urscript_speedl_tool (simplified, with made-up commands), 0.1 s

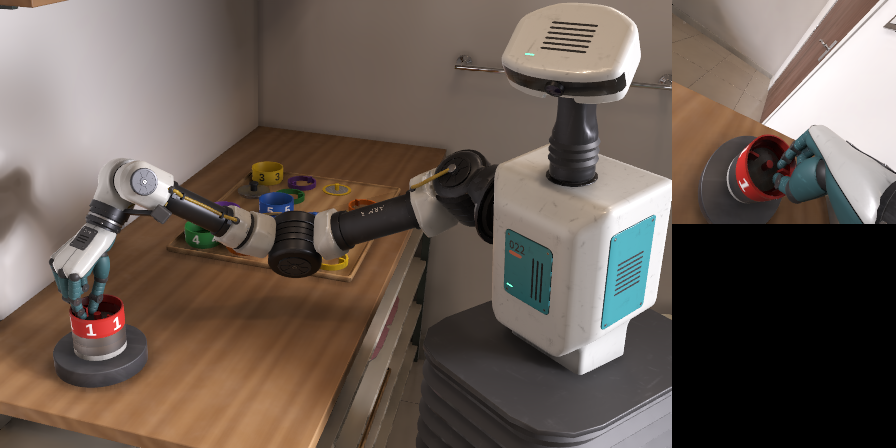R -385 649 1038, -5 100 -3, -51 -6 -86, 0, tips 15 36 124, 17 57 125, 6 45 63, -10 43 56, -22 41 51. Base. Camera 1543, 2 42 91, 100 -4 0

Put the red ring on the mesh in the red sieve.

speedl(in_tool([0.012, -0.002, -0.057, 0.00, 0.00, 0.00]), a=5)
rq_move(250)
set_thumb([0.000, 0.000, 0.000])
set_index([-0.008, 0.019, -0.001])
set_middle([0.000, -0.020, 0.032])
set_ring([0.001, -0.013, 0.023])
set_little([-0.004, -0.010, 0.029])
set_base([0.000, 0.000, 0.00])
